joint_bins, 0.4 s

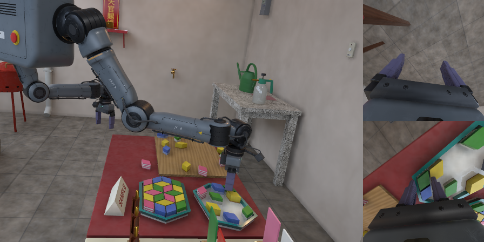R joints 14 26 65 64 -36 -94 -142, 300 -726 807, 0 -1 -100, -94 -35 1, 40. L joints 13 -3 -14 80 5 -93 9, 497 138 763, 0 0 -100, 0 100 0, 94. Torso joints 461. Base. Camera -658 -1090 1340, 81 51 -30, 56 -82 11

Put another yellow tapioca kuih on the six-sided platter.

134 102 120 164 125 108 144 108 128 128 128 128 128 128 128 255 128 128 128 128
